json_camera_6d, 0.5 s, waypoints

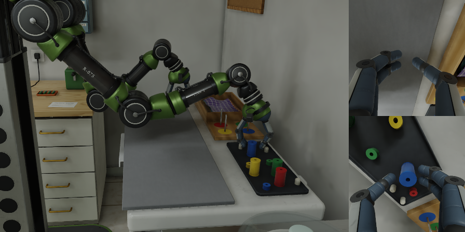R 263 92 1141, -2 94 33, -92 -15 36, 41, tips 0 -30 146, 12 29 147, -12 29 147. L 17 -57 1445, -2 94 34, 99 -3 13, 19, tips 0 18 145, 12 -17 146, -12 -17 146. Base. Camera 513, 2 -94 -34
{"right": {"position": [0.263, 0.092, 1.141], "rotation": [-0.392, 0.300, -0.870, -0.920, -0.148, 0.364], "gripper": 0.041, "thumb": [0.000, -0.030, 0.146], "index": [0.012, 0.029, 0.147], "middle": [-0.012, 0.029, 0.147]}, "left": {"position": [0.017, -0.057, 1.445], "rotation": [-0.130, -0.338, 0.932, 0.991, -0.026, 0.129], "gripper": 0.019, "thumb": [0.000, 0.018, 0.145], "index": [0.012, -0.017, 0.146], "middle": [-0.012, -0.017, 0.146]}, "base": [0.000, 0.000, 0.000]}

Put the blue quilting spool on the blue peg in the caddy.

{"right": {"position": [0.263, 0.091, 1.141], "rotation": [-0.392, 0.300, -0.870, -0.920, -0.148, 0.364], "gripper": 0.019, "thumb": [0.000, -0.018, 0.146], "index": [0.012, 0.016, 0.147], "middle": [-0.012, 0.017, 0.147]}, "left": {"position": [0.017, -0.057, 1.445], "rotation": [-0.130, -0.338, 0.932, 0.991, -0.026, 0.129], "gripper": 0.019, "thumb": [0.000, 0.018, 0.145], "index": [0.012, -0.017, 0.146], "middle": [-0.012, -0.017, 0.146]}, "base": [0.000, 0.001, 0.000]}
